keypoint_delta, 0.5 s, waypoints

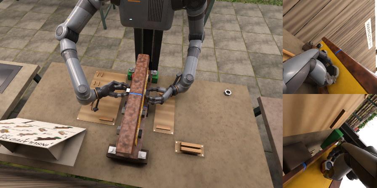R -85 684 425, 99 -1 -15, 15 31 94, 35, tips 16 20 124, 26 71 124, 6 72 125, -14 43 56. L 40 679 407, -99 1 15, 15 13 98, 36, tips 15 -21 124, 26 -73 125, 6 -72 125, -13 -42 57. Base. Camera 795, 0 86 51, 100 0 0

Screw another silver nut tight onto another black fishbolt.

R495499501503463515498541482t501495500i501507500m500506500r500497510 L505500498500459504500542498t501507500i501494500m500494500r500502509 B500500500
